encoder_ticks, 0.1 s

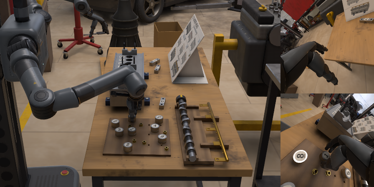R joints 23 66 -17 103 102 -81 -58, 520 -293 39, 0 -1 -100, 10 100 -1, 44, tips 17 16 123, 26 77 124, 6 77 124, -13 40 67. L joints 63 141 -85 117 -86 38 -148, 379 538 145, -1 0 -100, -83 -56 0, 96, tips 17 13 122, 29 -106 123, 6 -107 125, -18 -107 121. Torso joints 586. Base. Camera 416 -1727 865, 9 89 -45, 100 -9 0
2315,2794,1854,3216,3203,1123,1392,44,17,16,123,26,77,124,6,77,124,-13,40,67,2770,3657,1080,3377,1069,2482,362,96,17,13,122,29,-106,123,6,-107,125,-18,-107,121,586,0,0,2048

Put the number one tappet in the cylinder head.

2312,2792,1852,3215,3199,1127,1389,44,17,16,123,26,77,124,6,77,125,-13,41,67,2770,3657,1080,3378,1069,2482,362,96,17,13,122,29,-106,123,6,-107,125,-18,-107,121,586,0,0,2048
